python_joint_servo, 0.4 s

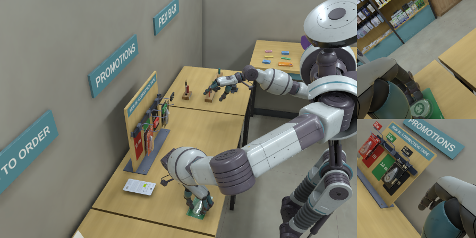R joints -2 42 16 125 60 -42 -23, 582 -374 170, 55 11 -83, 72 45 53, 66, tips 22 -1 153, 21 116 155, 8 55 93. L joints 100 54 -120 99 -73 88 33, 498 362 23, 0 -1 -100, 99 -12 0, 32, tips 22 -32 153, 34 -84 154, 9 -85 155. Torso joints 545. Base. Camera 247 1332 1183, 26 -79 -56, -96 -29 -4
right.servo_j([-0.038, 0.734, 0.274, 2.175, 1.055, -0.731, -0.396])
right.gripper.move(0.066)
right.move_thumb(0.022, -0.001, 0.153)
right.move_index(0.021, 0.116, 0.155)
right.move_middle(0.008, 0.055, 0.093)
left.servo_j([1.747, 0.939, -2.101, 1.723, -1.283, 1.544, 0.583])
left.gripper.move(0.032)
left.move_thumb(0.022, -0.032, 0.153)
left.move_index(0.034, -0.084, 0.154)
left.move_middle(0.009, -0.085, 0.155)
torso.move(0.545)
base.move(0.000, 0.000, 0.000)

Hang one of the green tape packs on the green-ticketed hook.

right.servo_j([-0.034, 0.735, 0.277, 2.180, 1.053, -0.733, -0.392])
right.move_index(0.022, 0.116, 0.155)
left.servo_j([1.830, 1.104, -2.029, 1.856, -1.205, 1.443, 0.569])
left.gripper.move(0.017)
left.move_thumb(0.022, -0.039, 0.152)
left.move_index(0.033, -0.082, 0.154)
left.move_middle(0.009, -0.081, 0.154)
torso.move(0.544)
